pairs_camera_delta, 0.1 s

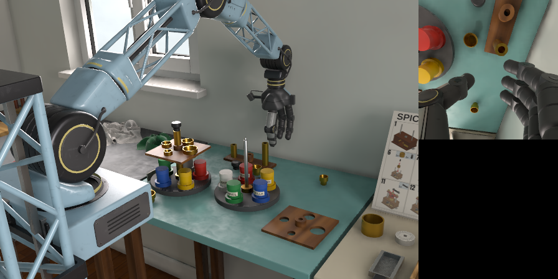R 233 -12 1592, 6 93 37, 46 -35 82, 46, tips 0 -36 176, 30 34 178, 0 33 178, -30 34 178. Camera 713, -5 -93 -36

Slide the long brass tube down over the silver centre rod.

position x=-25 y=-4 z=+35 rotation rx=-0.1 ry=-0.1 rz=+0.3 thumb thumb_x=+0 thumb_y=+0 thumb_z=+0 index index_x=+0 index_y=+0 index_z=+0 middle middle_x=+0 middle_y=+1 middle_z=+0 ring ring_x=+0 ring_y=+0 ring_z=+0
